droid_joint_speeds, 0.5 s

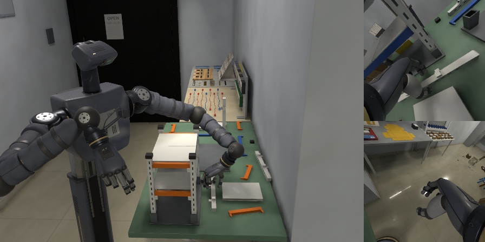R joints 80 52 -52 115 67 -98 77, 532 -210 386, 1 28 -96, 94 -32 -8, 40, tips 15 20 125, 24 74 125, 6 75 125, -10 40 67, -22 39 59. L joints 39 60 -55 82 99 -97 -125, 392 376 40, 0 0 -100, 77 64 0, 39, tips 15 -20 124, 24 -74 125, 7 -74 125, -10 -40 66, -21 -39 60. Torso joints 770. Base. Camera 1247 -694 903, -65 67 -36, 72 69 -4

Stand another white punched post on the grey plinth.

[0.00, 0.00, 0.00, 0.00, 0.00, 0.00, 0.00, 0.59, 0.000, 0.000, 0.000, 0.000, 0.000, 0.000, 0.000, 0.000, 0.000, 0.000, 0.000, 0.000, 0.000, 0.000, 0.000, -0.04, -0.06, -0.02, -0.10, -0.04, 0.06, -0.08, 0.59, 0.000, 0.000, 0.000, 0.000, 0.000, 0.000, 0.000, 0.000, 0.000, 0.000, 0.000, 0.000, 0.000, 0.000, 0.000, 0.000, 0.000, 0.000, 0.000]
